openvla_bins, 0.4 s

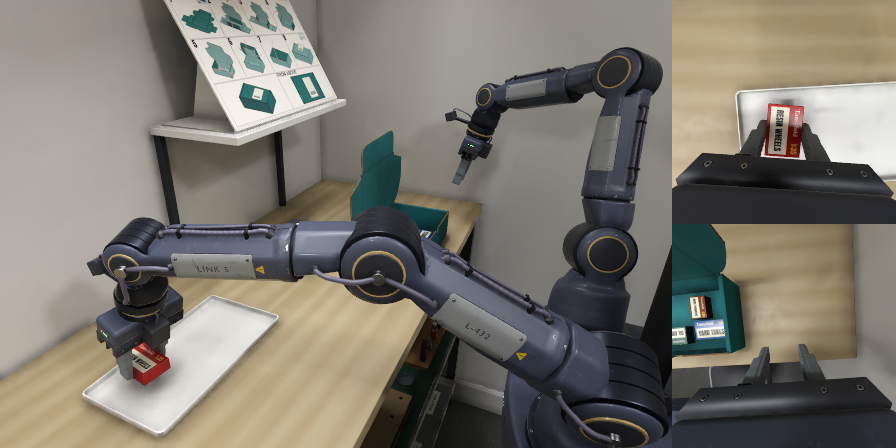R 340 -128 1223, -26 84 48, 45 -33 83, 41. L -304 214 699, -22 80 55, 57 -35 74, 47. Base. Camera 528, -1 -91 -42

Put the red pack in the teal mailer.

128 128 128 128 128 128 94 169 84 125 128 125 127 104 128 128 128
